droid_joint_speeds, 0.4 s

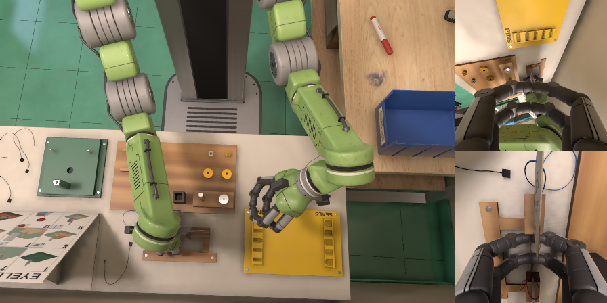R joints -17 21 21 64 48 -134 -116, 562 -59 -1, 0 -4 -100, -100 -4 0, 0, tips 18 -6 132, 18 5 132, -18 5 132, -18 -6 132. L joints 15 -19 70 71 95 -141 -127, 512 152 167, 26 -57 -78, 95 1 32, 0, tips 18 8 130, 18 -5 130, -18 -6 130, -18 7 130. Torso joints 728. Base. Camera 595 89 976, -26 -1 -97, -3 100 0

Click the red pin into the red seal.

[-0.02, 0.01, 0.01, -0.01, 0.01, -0.02, 0.03, 1.00, 0.000, 0.000, 0.000, 0.000, 0.000, 0.000, 0.000, 0.000, 0.000, 0.000, 0.000, 0.000, 0.00, 0.00, 0.00, 0.00, 0.00, 0.00, 0.00, 1.00, 0.000, 0.000, 0.000, 0.000, 0.000, 0.000, 0.000, 0.000, 0.000, 0.000, 0.000, 0.000, 0.000, 0.000, 0.000, 0.000]
